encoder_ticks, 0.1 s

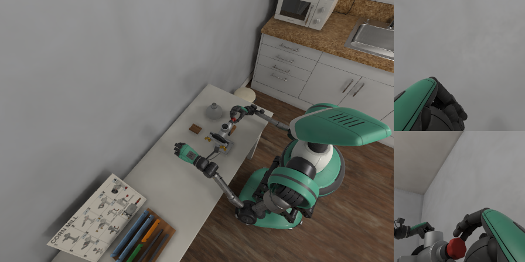R joints 12 10 0 87 132 -70 -61, 469 -87 199, 0 100 0, 49 0 87, 36, tips 15 21 124, 24 72 125, 7 72 125, -10 40 66, -22 39 59. L joints 18 24 8 122 19 -41 19, 589 299 335, 85 -12 -52, -53 -15 -83, 0, tips 21 -44 80, 17 -48 124, 6 -44 75, -10 -40 66, -22 -39 59. Torso joints 299. Base. Camera 167 568 1257, 36 -36 -86, -80 -59 -9
2185,2162,2050,3041,3546,1249,1358,36,15,21,124,24,72,125,7,72,125,-10,40,66,-22,39,59,2249,2320,2142,3434,2262,1580,2267,0,21,-44,80,17,-48,124,6,-44,75,-10,-40,66,-22,-39,59,299,0,0,2048

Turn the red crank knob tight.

2185,2162,2050,3041,3546,1249,1359,29,15,24,124,24,67,125,7,67,125,-10,40,65,-21,39,59,2249,2319,2142,3434,2261,1582,2267,0,21,-44,80,17,-47,125,6,-43,75,-10,-40,67,-22,-38,60,299,0,0,2048
